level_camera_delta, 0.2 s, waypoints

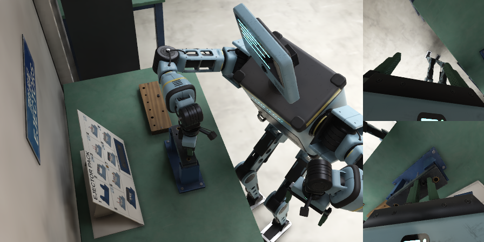R 16 1343 962, 0 100 0, -18 0 -98, 19. L 373 1232 642, 1 100 0, -74 0 67, 110. Base. Camera 1510, -1 77 64, 100 1 0

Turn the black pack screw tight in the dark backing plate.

R500500500500444500500 L500500500
